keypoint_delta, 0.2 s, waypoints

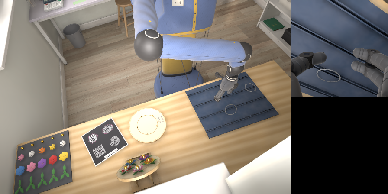R 343 1014 608, -1 100 1, 74 0 67, 53, tips 0 -38 162, 15 37 164, -15 37 164. Base. Camera 1848, -11 84 53, 99 13 0

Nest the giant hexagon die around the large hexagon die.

R551501521507501501499500497t500500500i500499500m500500500 B500500500
